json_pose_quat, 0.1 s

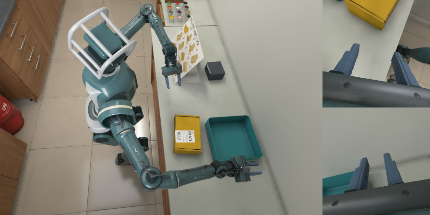R 652 -554 248, 96 -12 -24, -13 -99 -3, 28. L 383 -1 210, 9 -57 -82, -99 -9 -5, 60. Base. Camera 123 -647 1142, 14 47 -87, 98 -19 6
{"right": {"position": [0.652, -0.554, 0.248], "rotation": [0.029, 0.784, -0.059, 0.617], "gripper": 0.028}, "left": {"position": [0.383, -0.001, 0.210], "rotation": [0.185, 0.698, -0.649, 0.240], "gripper": 0.060}, "base": [0.000, 0.000, 0.000]}

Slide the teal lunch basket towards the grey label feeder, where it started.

{"right": {"position": [0.671, -0.554, 0.246], "rotation": [0.114, 0.819, -0.019, 0.562]}, "left": {"position": [0.383, -0.001, 0.209]}}
